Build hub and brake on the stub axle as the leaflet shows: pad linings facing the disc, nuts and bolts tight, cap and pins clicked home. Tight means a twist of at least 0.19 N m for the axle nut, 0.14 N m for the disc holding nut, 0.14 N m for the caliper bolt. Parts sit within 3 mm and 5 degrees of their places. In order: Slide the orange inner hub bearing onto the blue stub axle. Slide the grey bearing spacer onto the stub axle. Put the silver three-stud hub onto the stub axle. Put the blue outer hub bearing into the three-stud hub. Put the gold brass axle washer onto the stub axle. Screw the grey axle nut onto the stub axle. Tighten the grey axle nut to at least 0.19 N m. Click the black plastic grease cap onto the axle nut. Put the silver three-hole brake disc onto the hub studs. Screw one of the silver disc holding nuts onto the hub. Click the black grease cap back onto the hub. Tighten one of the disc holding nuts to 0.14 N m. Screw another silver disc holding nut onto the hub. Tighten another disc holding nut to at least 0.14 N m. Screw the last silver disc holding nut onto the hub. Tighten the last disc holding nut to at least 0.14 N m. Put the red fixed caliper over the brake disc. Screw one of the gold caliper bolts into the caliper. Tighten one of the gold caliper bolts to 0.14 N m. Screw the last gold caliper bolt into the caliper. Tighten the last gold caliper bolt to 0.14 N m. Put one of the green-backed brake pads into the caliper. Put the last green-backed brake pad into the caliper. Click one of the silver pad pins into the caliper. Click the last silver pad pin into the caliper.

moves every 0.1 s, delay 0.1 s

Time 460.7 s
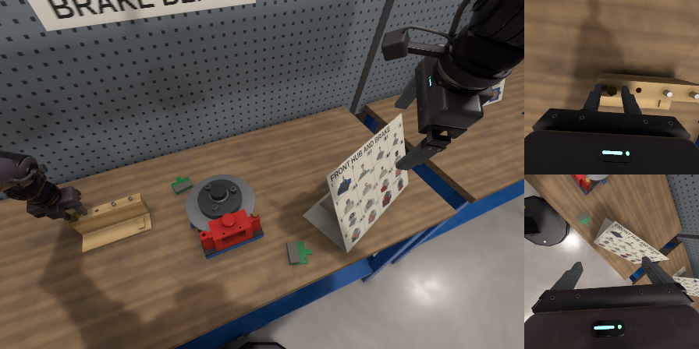C551 R559571328500596529520471594110e613510258 L353674349493598517592500538037e384566278 E500550

hold
hold
hold
hold
hold
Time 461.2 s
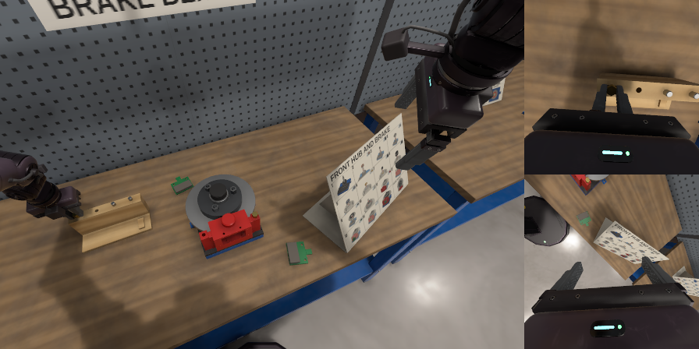C551 R559571328500596529520472594110e613510258 L353674349493598516592500538016e384566278 E500550

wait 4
L503498499
L504498499
hold
L503498498
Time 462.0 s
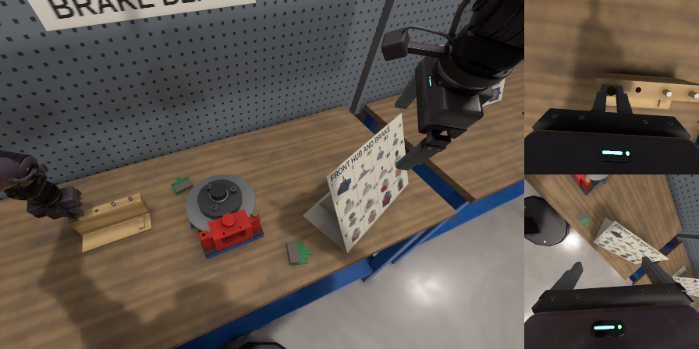C551 R559571328500596529520472594110e613510258 L353674349493598516592501538016e384565278 E500550

hold
hold
hold
L502490499
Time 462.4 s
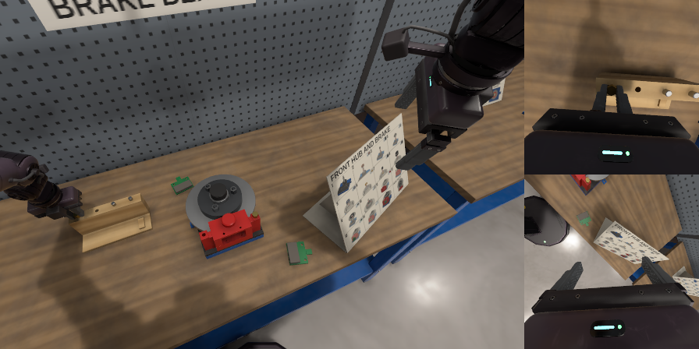C551 R559571328500596529520472594110e613510258 L353674349493598516592501538016e384565278 E500550

L502480499
L501473499
L502470498
L502468498
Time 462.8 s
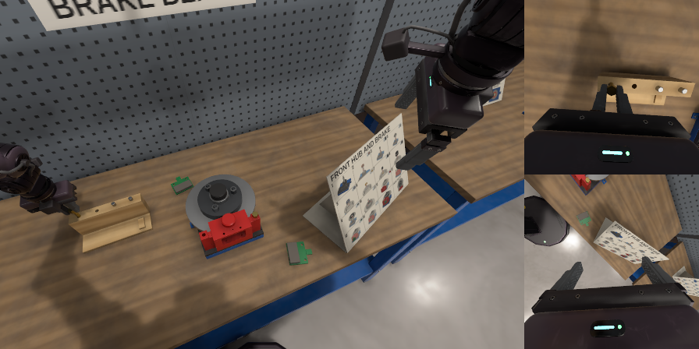C551 R559571328500596529520472594110e613510257 L353663349493598516592501538016e381560274 E500550

L502468499
L501469499
L503470499e498486497
L514473496500498500500
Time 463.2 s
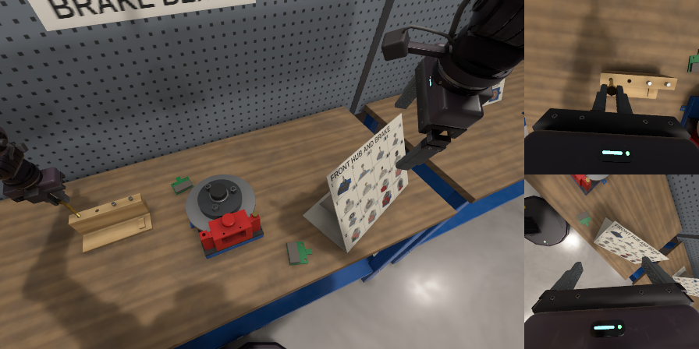C551 R559571328500596529520472594110e613510258 L354650349493598517592500538016e378554271 E500550

L528478493500496500500
L543486490499494500500
L554493488499493500500
L560496488500492500500
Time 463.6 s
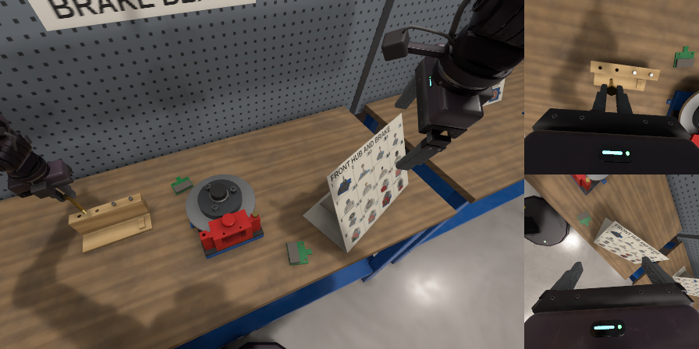C551 R559571328500596529520472594110e613510258 L371644346491598515589501546016e375551265 E500550

L560498488500491499500
L560498488499492499500e505498510
L560497488499492500500e508495516
L560497488500491500500
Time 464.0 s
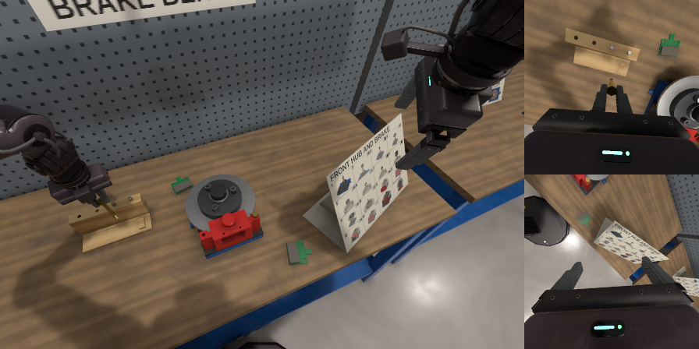C551 R559571328500596529520472594110e613510258 L397643341490598514582501557016e376550267 E500550

L560497487500491500500
L560497487500492500500
L560497487500492500500
L560497488500492500500e527492536
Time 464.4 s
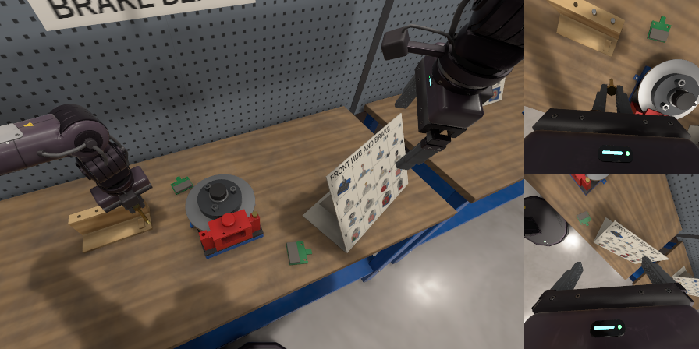C551 R559570328500596529520472594110e613509258 L423642336488598513574501567016e382550278 E500550

L559497488500492500500e533483538
L559497488500491500500e541480539
L557498487500491500500e543483535
L550500489500493500500e541489529
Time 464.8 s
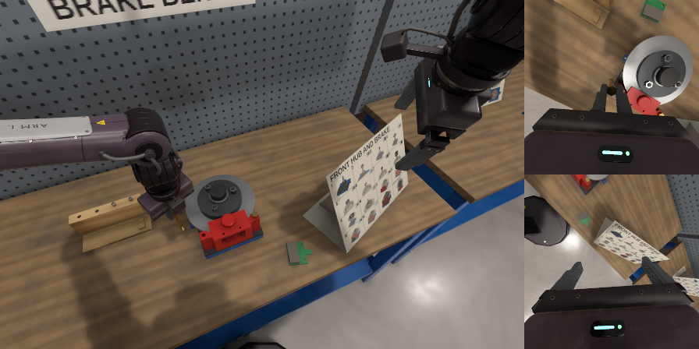C551 R559571328500596529520472594110e612510257 L449642331485598511565501576016e399543294 E500550

L540504491500494500500e538492523
L523510494e524498514
L508513497500499499500e512505507
L500509498
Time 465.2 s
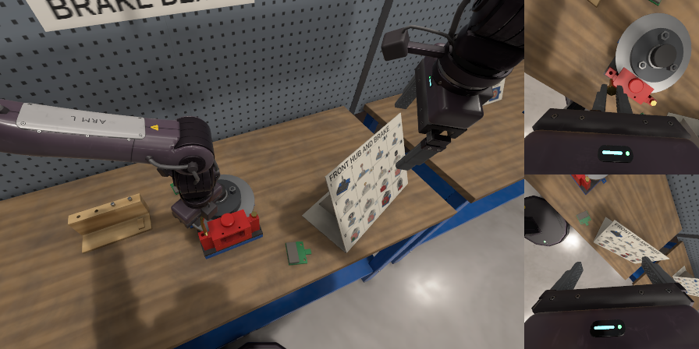C551 R558571328500596529520472594110e612510258 L460646328485598510561501580016e409542301 E500550

hold
hold
hold
hold
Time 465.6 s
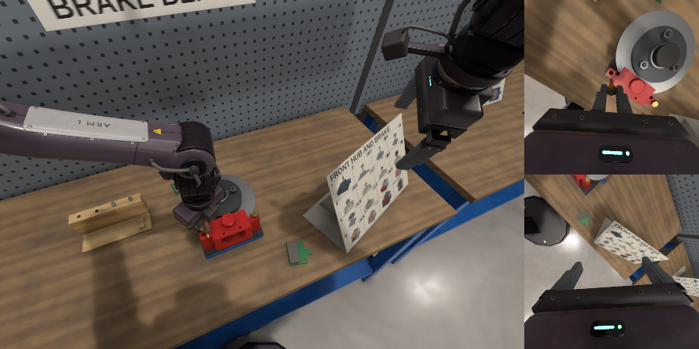C551 R559571328500596529520472594110e613510257 L460646328485598510561501579016e410542301 E500550

hold
L499500499
L498501499
L498500499
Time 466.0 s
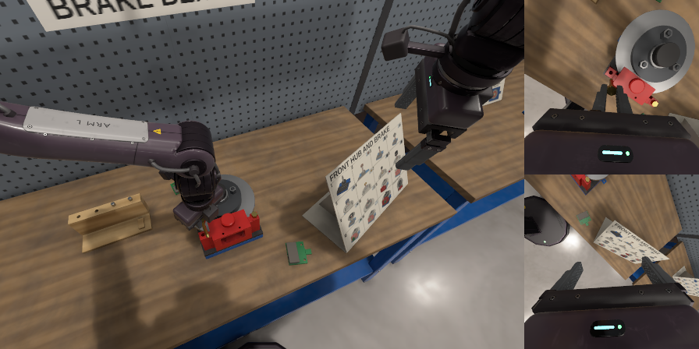C551 R559571328500596529520472594110e612510258 L460647328485598510561501579016e410542301 E500550

hold
hold
hold
L497500501
L494501502
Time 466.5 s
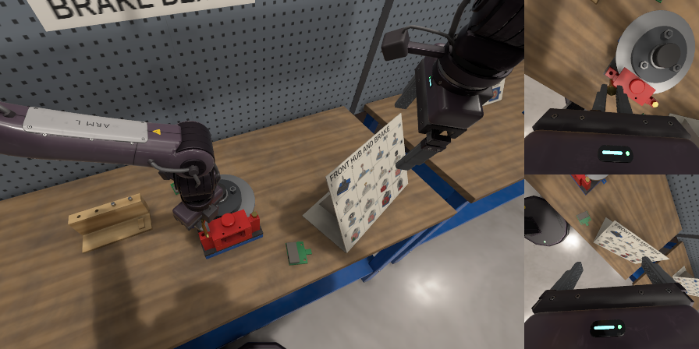C551 R559571328500596529520472594110e612510258 L459647329485598510561501579016e409542300 E500550

L493501502
L493501502
L493501503
L494501502
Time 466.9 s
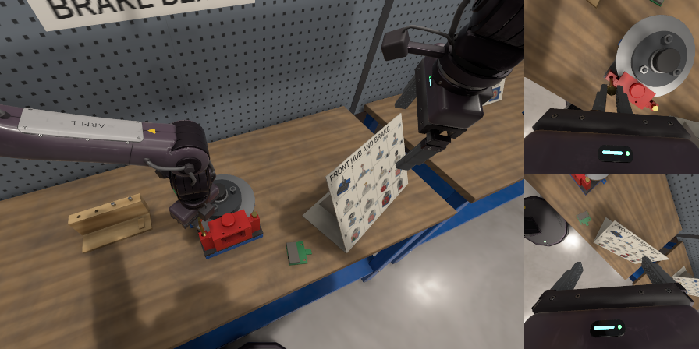C551 R559571328500596529520472594110e612510257 L457647330485598510561501579016e408543300 E500550

hold
hold
L500499499
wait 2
L499501499
L499502499
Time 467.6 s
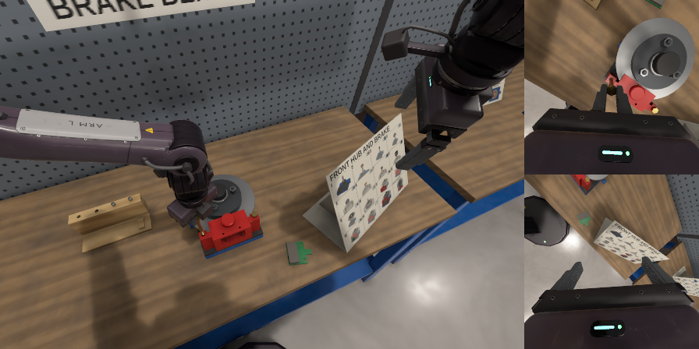C551 R559571328500596529520472594110e612510258 L456648331485598510561501579016e407543299 E500550

L499503499
L500503499
L500503499
L499503499
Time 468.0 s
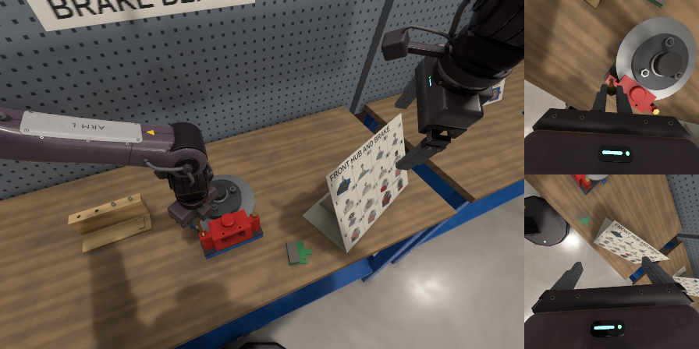C551 R559571328500596529520472594110e612510257 L456649331485598510561501579016e408544300 E500550

hold
hold
hold
L500507499
